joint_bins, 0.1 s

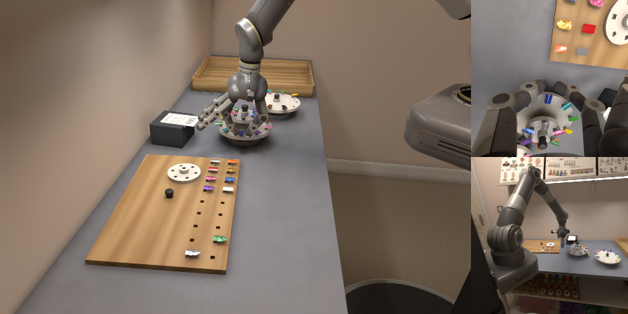R joints -35 45 -22 101 19 42 -63, 602 188 102, 5 5 -100, 67 74 7, 15, tips 0 -20 176, 30 124 158, 0 18 178, -30 124 157. Torso joints 776. Base. Camera -113 880 580, 63 -59 -50, -67 -74 2

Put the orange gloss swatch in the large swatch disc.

122 131 129 128 132 123 139 26 128 128 128 128 128 128 128 128 128 128 128 128 128 128 128 128
